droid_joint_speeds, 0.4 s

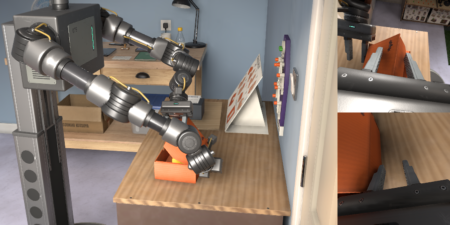R joints 68 15 -107 29 -31 59 36, 653 -132 41, -2 82 -57, 100 2 0, 40. L joints 66 8 -76 85 -53 -11 60, 525 -133 162, 7 -71 -70, -100 -2 -7, 50. Torso joints 820. Base. Camera 902 -1486 785, -26 90 -36, 96 27 -2

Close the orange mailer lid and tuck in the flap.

[0.00, 0.00, 0.00, 0.01, 0.00, -0.01, 0.00, 0.64, -0.20, 0.07, -0.13, 0.22, 0.29, -0.37, -0.28, 0.55, 0.000, 0.000, 0.000, 0.000]
